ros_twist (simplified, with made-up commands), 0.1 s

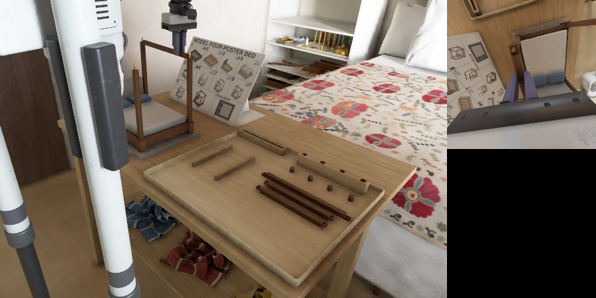R 753 166 299, 1 4 -100, -97 26 0, 13. Base. Camera -175 -510 571, 77 40 -49, 49 -87 5

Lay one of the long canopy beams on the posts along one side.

twist: {linear: {x: 0.000, y: 0.000, z: 0.000}, angular: {x: 0.00, y: 0.00, z: 0.00}}
gripper: {position: 0.028}
cmd_vel: {linear: {x: 0.000, y: 0.000}, angular: {z: 0.00}}
